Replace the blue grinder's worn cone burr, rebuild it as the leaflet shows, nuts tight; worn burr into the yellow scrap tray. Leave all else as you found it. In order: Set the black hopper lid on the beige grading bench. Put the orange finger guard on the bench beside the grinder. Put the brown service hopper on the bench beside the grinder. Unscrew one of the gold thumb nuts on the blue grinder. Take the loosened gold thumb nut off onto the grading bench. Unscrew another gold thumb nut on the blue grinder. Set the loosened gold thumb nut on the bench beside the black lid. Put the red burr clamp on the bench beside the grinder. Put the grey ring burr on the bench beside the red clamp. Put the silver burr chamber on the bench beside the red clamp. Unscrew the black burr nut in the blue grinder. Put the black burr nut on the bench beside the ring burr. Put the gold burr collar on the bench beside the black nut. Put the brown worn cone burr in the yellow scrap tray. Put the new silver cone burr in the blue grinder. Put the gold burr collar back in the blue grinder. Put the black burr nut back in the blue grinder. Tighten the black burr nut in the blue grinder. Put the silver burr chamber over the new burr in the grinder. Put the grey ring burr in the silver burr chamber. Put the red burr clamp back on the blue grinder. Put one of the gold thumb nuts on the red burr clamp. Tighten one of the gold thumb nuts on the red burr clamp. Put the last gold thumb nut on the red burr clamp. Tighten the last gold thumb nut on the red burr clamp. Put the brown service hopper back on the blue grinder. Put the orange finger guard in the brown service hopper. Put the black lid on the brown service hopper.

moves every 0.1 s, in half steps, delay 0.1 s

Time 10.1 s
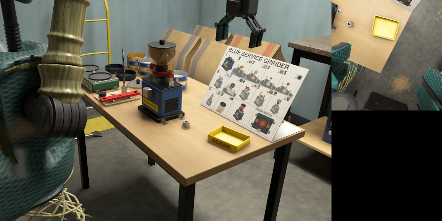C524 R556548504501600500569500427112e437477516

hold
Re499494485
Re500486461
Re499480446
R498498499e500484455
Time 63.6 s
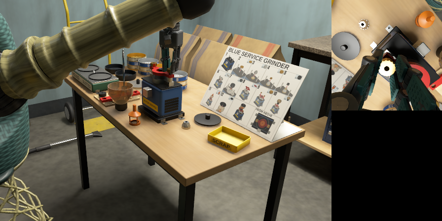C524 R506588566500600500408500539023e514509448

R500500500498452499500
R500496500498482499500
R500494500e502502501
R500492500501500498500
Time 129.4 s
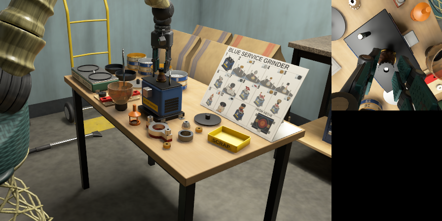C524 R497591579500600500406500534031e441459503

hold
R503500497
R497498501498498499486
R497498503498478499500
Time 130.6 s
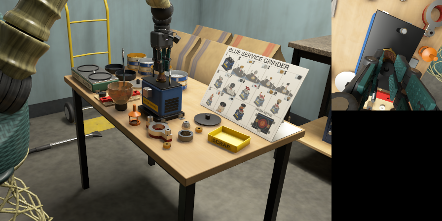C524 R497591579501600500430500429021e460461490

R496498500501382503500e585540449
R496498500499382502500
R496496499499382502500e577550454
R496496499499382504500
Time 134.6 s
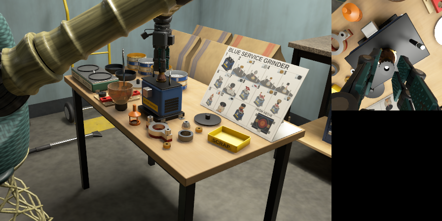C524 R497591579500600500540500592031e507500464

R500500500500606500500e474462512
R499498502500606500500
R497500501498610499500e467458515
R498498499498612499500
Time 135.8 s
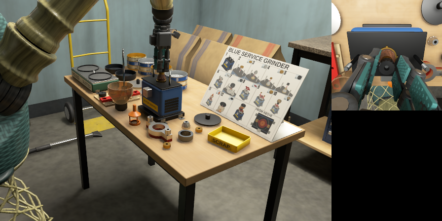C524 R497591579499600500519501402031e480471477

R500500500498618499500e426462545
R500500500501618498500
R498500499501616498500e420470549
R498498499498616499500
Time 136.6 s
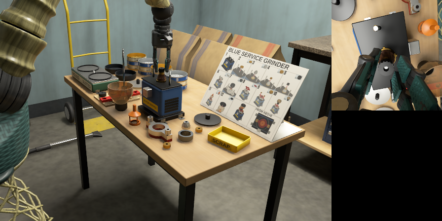C524 R497591579500600500400500503031e446458499

R499500502499552497500
R500500500500520500500
hold
hold
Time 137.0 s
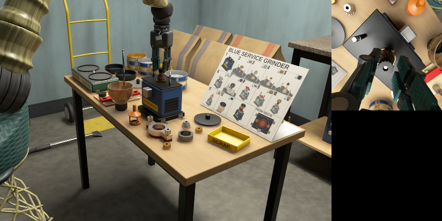C524 R497591579500600500410500543031e435459508

R497498501500470500486
R497498501500436500500
R501500498500410500500
R498500499500390500500e576502445
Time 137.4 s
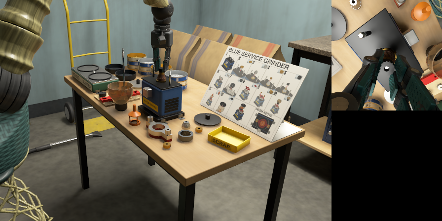C524 R497591579500600500402500521021e439458505

R498498499499382502500
R498498499501380503500e590516438
R496498499501382503500
R496498499501382503500e591530440
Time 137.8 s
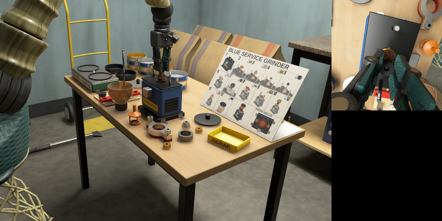C524 R497591579501600500420501441021e455460493

R496498499499382502500
R498498499499380504500e591542446
R498498499499380504500
R498496499501382503500e580550453
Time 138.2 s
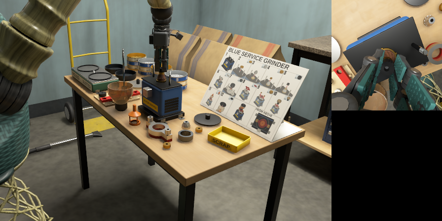C524 R497591579501600500496500400021e472467482

R498496499501384503500
R498496499499384502500e568554461
R498496499499384502500
R498496499501386503500e555552472
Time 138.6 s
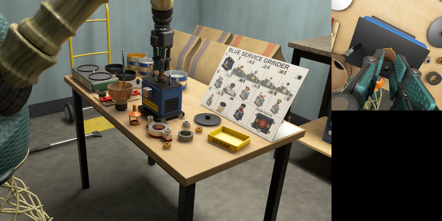C524 R497591579500600500575499434021e488477473

R498496499501386503500
R498496499499388502500e547550477
R498496499500388500500
R498496499500388500500e537546482
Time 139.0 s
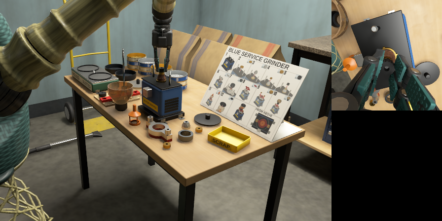C524 R497591579500600499599500513021e498488468

R498496499499388502500
R498496499499392502500e531544486
R498496499500392500500
R498496499500392500500e526540488
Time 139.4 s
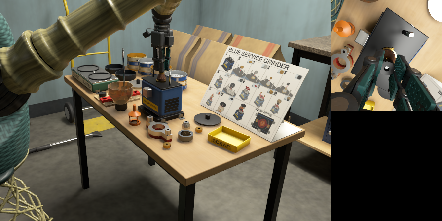C524 R497591579500600499557500582020e505497465

R498494499499394502500
R498494499499392502500e521536491
R498494499500392500500
R498494499500392500500e518534492
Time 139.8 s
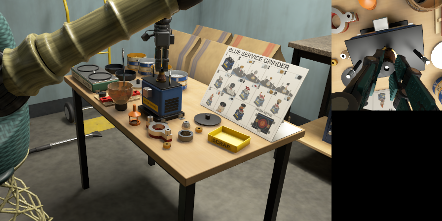C524 R497591579500600500480501598020e510505463

R498494499500394500500
R498494499499396502500e515530495
R498494499500396500500
R499500497500404500500e512528496
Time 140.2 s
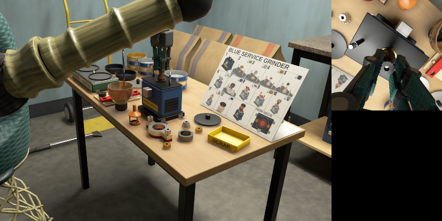C524 R497590579500600500415500553020e514512462

R498504499498418499500
R498500499498446499500
R498496499500478500500
R498492499
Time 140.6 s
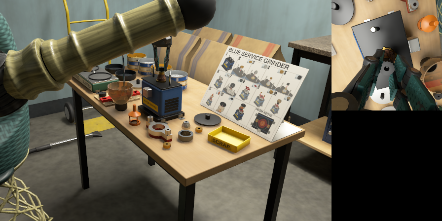C524 R497590579501600500400501497020e515516462

R498492499
R498494499
hold
hold
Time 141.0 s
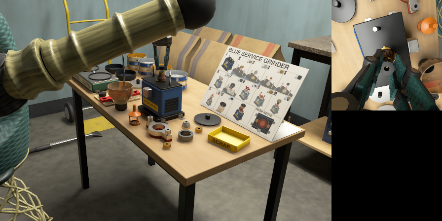C524 R496589579501600501400501495020e515516461

R500496500e502506501
R500480500500504500500e501500498
R502462494500512500500
R507448475500536500500
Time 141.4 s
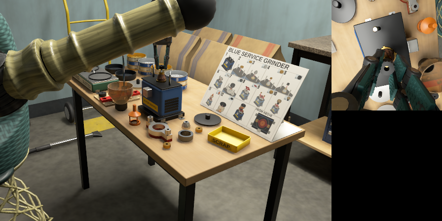C524 R497587579500600501400500496020e516516461

R513448449500560500500
R523474417500570500500e499480416
R532510392500570500500e508504394
R535540385499564502500e511520386
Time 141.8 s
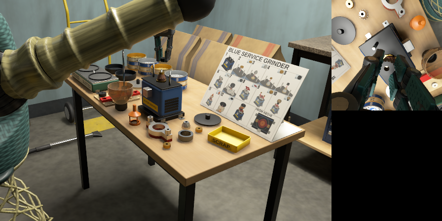C524 R499578568501600501406501534020e514510449

R532554386497558501500e507526390
R529562389497552501500e505534395
R529568394498548499500e503542396
R530574398500546500500
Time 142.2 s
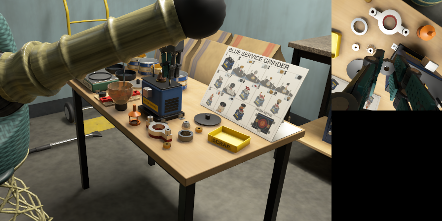C524 R506589543500600500430500571020e516516425

R529578400500546500500
R526580403498546499500
R524582407498548499500e491558411
R525588411500552500500e488562419
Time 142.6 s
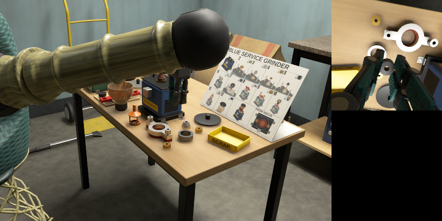C524 R513607521500600500459500591020e515526403

R525594417500558500500e486562424
R518592434500562500500e488550446
R511584455498560499500e495542468
R503562480498538499500e501522492
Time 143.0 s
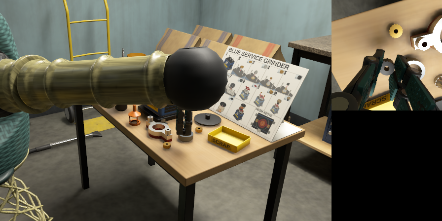C524 R518627503500600500501500600020e512539387

R500544494e504514501
R499528502e504506506
R499522502
R499512502
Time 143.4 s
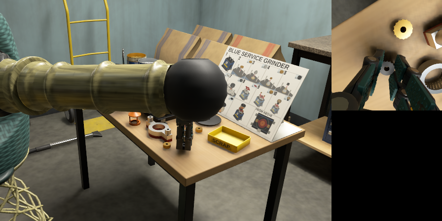C524 R518638500500600499518501598020e513543387

hold
R498498499
hold
hold
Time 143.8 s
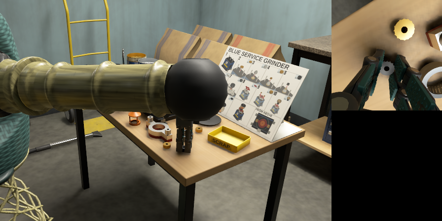C524 R518640500500600499518501598020e513543387

R499500502
R499502502
hold
hold
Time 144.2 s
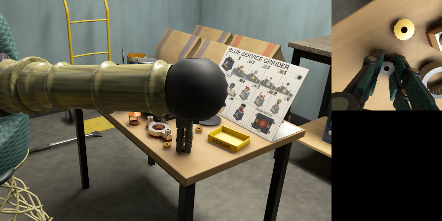C524 R518640501500600499518501598020e513543387

R500500500500500500515
hold
hold
hold
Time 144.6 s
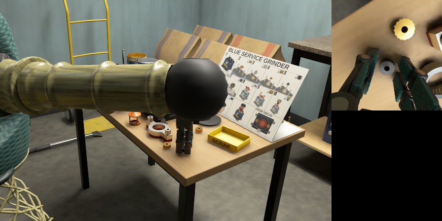C524 R518640501500600499518501598036e513543387

R497490501
R498472499
R499446504500504500500
R496424511500512500500
